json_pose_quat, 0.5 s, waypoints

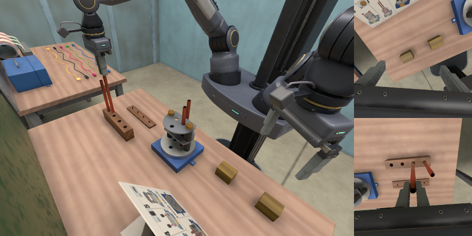R 613 -249 274, 0 0 -100, 21 -98 0, 12. L 365 323 282, 0 0 -100, -34 -94 0, 110. Base. Camera 694 397 552, -43 -64 -64, -86 52 5
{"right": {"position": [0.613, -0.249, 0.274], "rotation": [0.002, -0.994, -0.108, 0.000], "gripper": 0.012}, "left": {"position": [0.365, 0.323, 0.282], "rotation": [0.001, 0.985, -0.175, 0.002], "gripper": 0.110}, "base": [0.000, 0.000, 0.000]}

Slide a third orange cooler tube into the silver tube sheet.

{"right": {"position": [0.586, -0.191, 0.368], "gripper": 0.000}}
